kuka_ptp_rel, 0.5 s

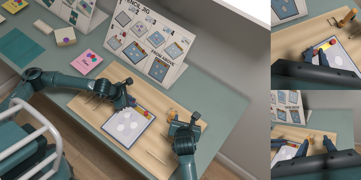R joints 72 79 -58 117 -105 57 25, 522 -319 157, 74 23 -64, 29 -96 -1, 52. L joints 77 16 -77 93 -119 66 28, 530 -82 51, 41 -46 -79, -75 -66 0, 19. Torso joints 255. Base. Camera 8 -358 1151, 46 24 -86, 52 -86 4

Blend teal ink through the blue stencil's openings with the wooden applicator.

R: PTP_REL {A1 -0.03, A2 -0.03, A3 -0.02, A4 -0.05, A5 -0.01, A6 -0.03, A7 -0.02}
L: PTP_REL {A1 -0.02, A2 -0.05, A3 -0.01, A4 -0.11, A5 0.05, A6 -0.03, A7 -0.07}
L: GRIP(35.9)
